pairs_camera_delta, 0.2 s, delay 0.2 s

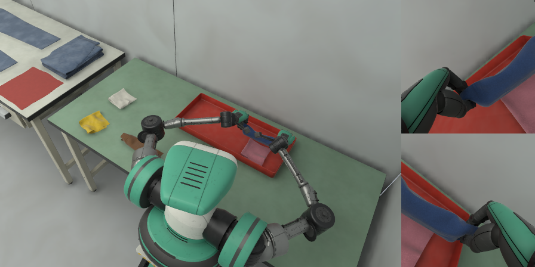R 388 52 1481, 12 48 87, 50 -79 36, 1, tips 15 35 125, 25 50 126, 6 52 127, -10 43 56, -22 41 51. L 214 -36 1556, 12 48 87, -62 72 -32, 0, tips 16 -38 125, 25 -52 126, 6 -47 123, -10 -43 56, -22 -41 51. Base. Camera 1274, 3 -65 -76

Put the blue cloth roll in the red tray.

R: position x=+14 y=-18 z=+19 rotation rx=+1.5 ry=+0.7 rz=-0.5 grip=-1 thumb thumb_x=+6 thumb_y=+42 thumb_z=-23 index index_x=-7 index_y=-21 index_z=-11 middle middle_x=-2 middle_y=-21 middle_z=-13 ring ring_x=+0 ring_y=+0 ring_z=+0 little little_x=+0 little_y=+0 little_z=+0 | L: position x=+13 y=-17 z=+19 rotation rx=+1.1 ry=+0.6 rz=-1.0 thumb thumb_x=+4 thumb_y=-39 thumb_z=-22 index index_x=-8 index_y=+23 index_z=-10 middle middle_x=-2 middle_y=+14 middle_z=-9 ring ring_x=+0 ring_y=+0 ring_z=+0 little little_x=+1 little_y=+1 little_z=+1 | base forward=+0 left=+0 turn_left=+0.0
